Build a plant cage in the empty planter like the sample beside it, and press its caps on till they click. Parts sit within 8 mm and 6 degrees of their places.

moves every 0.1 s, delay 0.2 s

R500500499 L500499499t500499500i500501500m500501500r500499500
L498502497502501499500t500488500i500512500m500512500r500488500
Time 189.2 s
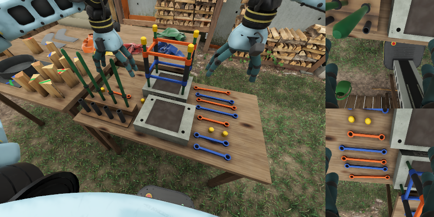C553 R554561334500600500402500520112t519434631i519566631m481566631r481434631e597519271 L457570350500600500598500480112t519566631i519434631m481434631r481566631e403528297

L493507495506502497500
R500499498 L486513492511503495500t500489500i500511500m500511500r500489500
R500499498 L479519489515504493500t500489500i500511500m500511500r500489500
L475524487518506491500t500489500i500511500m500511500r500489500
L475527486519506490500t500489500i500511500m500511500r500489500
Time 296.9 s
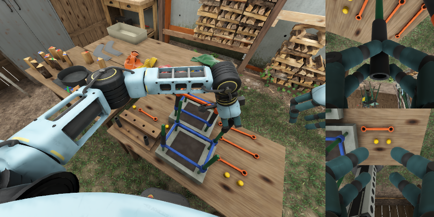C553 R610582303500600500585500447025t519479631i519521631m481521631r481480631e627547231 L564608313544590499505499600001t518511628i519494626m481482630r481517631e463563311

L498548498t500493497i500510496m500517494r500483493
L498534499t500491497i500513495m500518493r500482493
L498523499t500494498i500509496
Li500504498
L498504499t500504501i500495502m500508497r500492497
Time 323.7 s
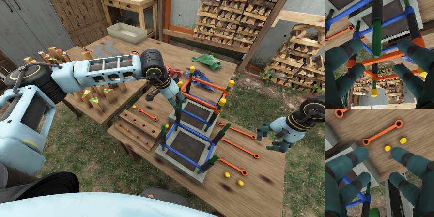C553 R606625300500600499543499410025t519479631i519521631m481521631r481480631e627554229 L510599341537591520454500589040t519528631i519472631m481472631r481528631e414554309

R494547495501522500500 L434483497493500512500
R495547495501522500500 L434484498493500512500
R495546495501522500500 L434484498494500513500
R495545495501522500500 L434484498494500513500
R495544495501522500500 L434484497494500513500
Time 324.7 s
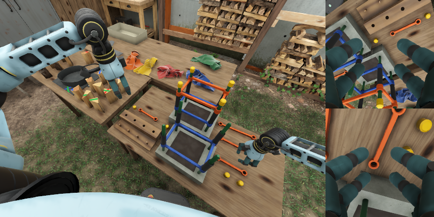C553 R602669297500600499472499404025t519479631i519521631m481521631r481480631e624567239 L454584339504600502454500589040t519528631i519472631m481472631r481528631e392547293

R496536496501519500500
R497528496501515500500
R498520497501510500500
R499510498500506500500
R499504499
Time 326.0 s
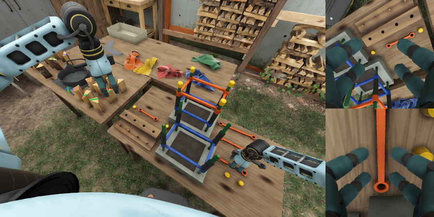C553 R601685295500600500446500416025t519479631i519521631m481521631r481480631e620575245 L449583338500600500454500589040t519528631i519472631m481472631r481528631e391547291

L500500499
hold
hold
R500506498
R500514497
R499521497
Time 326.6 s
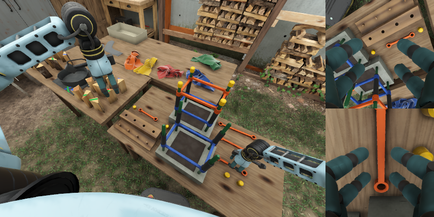C553 R601685295500600500446500416025t519479631i519521631m481521631r481480631e620575245 L449583338500600500454500589040t519528631i519472631m481472631r481528631e391547291

R499523499t500504500i500496500m500496500r500505500
R499520499
R500515499r500505500
R500509499t500504500i500496500m500496500r500505500
Rr500505500
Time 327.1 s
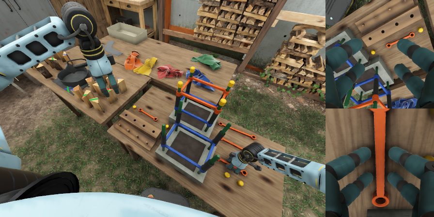C553 R601695294500600500446500416018t519483630i519517631m481517631r481485631e616581247 L449583338500600500454500589040t519528631i519472631m481472631r481528631e391547291

Rt500504500i500496500m500496500r500505500
Rt500504500i500496500m500496500
hold
R499498498t500499500i500499500m500499500r500502499
R499489498t500503499i500494498m500494498r500508497
R500476499500499500500t500507497i500489495m500489495r500513494
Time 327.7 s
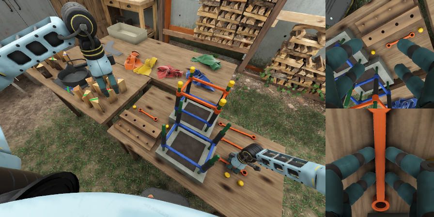C553 R601695295500600500446500416010t519488631i519514631m481514631r481488631e616581248 L449583338500600500454500589040t519528631i519472631m481472631r481528631e392547292

R503460500500494500500t500509496i500487494m500486494r500515494
R505449500500488500500
R506442501500482500500r500513494
R507440501500479500500t500507497
R505440502500477500500
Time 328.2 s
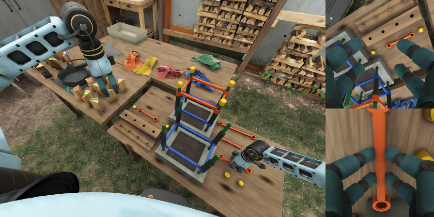C553 R602681295500600500453500411007t519489630i519512630m481513631r481490631e622572241 L449583338500600500454500589040t519528631i519472631m481472631r481528631e391547291

R501441502500476500500
R495442501499476500500
R489443501499476500500
R482445501499476500500e504483492
R476447501499476500500e503485496
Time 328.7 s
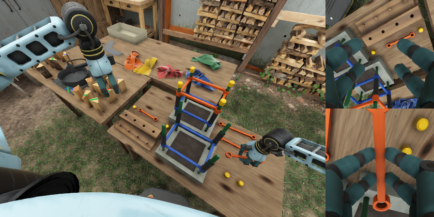C553 R602655296500600501486501401007t519489630i519512630m481513631r481490631e626561233 L449583338500600500454500589040t519528631i519472631m481472631r481528631e391547292

R471448500499476500500e502486500
R468448500499476500500
R466448500500476500500
R465449500500476500500
R465449500499476501500
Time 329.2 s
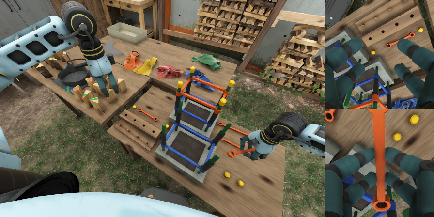C553 R590630297501600501525501403007t519489630i519512630m481513631r481490631e627555232 L449583339500600500454500589040t519528631i519472631m481472631r481528631e391547292

R466449500499476500500
R466449500499476500500
R465449500499476500500
R465449500499476501500
R465452500500476501500
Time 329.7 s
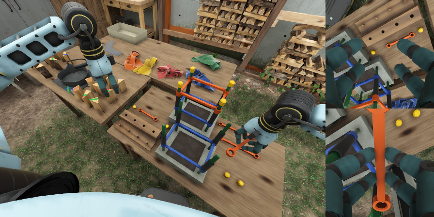C553 R577610297501600501555500416007t519489630i519512630m481513631r481490631e626551240 L449583339500600500454500589040t519528631i519472631m481472631r481528631e391547292

R465469500500477500500e489487530
R466489499500479500500 Le500498500
R472505499499483500500
R480510499499488501500
R489509499
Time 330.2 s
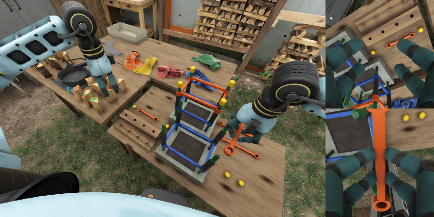C553 R562596297501600501580500439007t519489630i519512630m481513631r481490631e622546252 L449583338500600500454500589040t519528631i519472631m481472631r481528631e392546291

hold
hold
hold
hold
R500507499501501500500
